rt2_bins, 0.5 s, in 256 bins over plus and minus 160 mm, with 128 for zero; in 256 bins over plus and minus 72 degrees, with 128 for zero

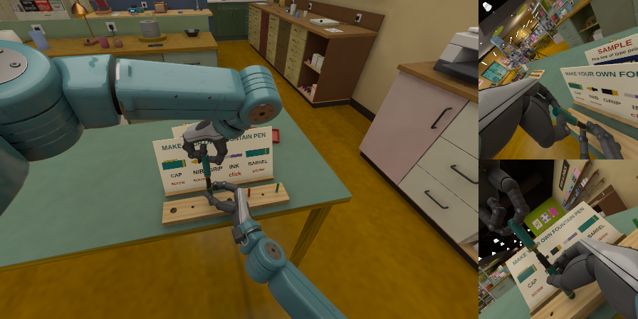R 491 36 81, 52 85 -10, 86 -51 10, 10, tips 17 36 125, 22 62 127, 5 60 129. L 493 39 193, 2 7 -100, -38 -92 -7, 5, tips 18 -32 106, 18 -60 108, 7 -45 63. Base. Head -6 43. Camera 147 -8 519, 73 -7 -68, -10 -99 0

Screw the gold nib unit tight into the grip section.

0 128 128 128 128 128 128 255 128 128 128 128 128 128 128 128 128 128 128 122 128 128 128 255 128 128 128 128 128 128 128 128 128 128 128 128 128 128
